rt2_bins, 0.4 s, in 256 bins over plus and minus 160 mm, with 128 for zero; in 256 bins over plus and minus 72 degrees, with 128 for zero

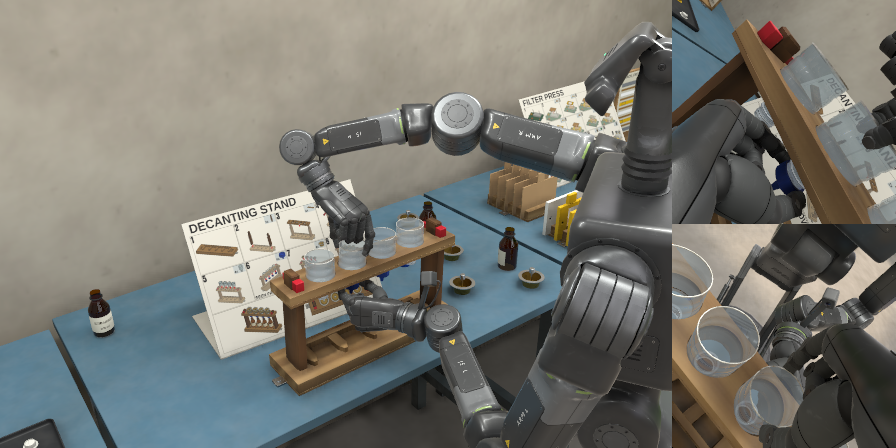R 506 -78 256, 1 -1 -100, -99 15 -1, 31, tips 13 17 124, 15 80 125, 6 45 63, -10 43 56, -22 41 51. L 506 -71 169, 75 -67 0, -67 -75 0, 15, tips 14 -25 124, 15 -64 125, 7 -45 63, -10 -43 56, -22 -42 51. Base. Camera -20 986 910, 41 -79 -45, -89 -45 -4

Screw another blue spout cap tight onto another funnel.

0 128 128 128 128 128 56 213 129 128 128 128 128 128 128 128 128 128 128 128 128 128 128 128 127 128 128 128 128 255 128 128 128 128 128 128 128 128 128 128 128 128 128 128 128 128 128 128
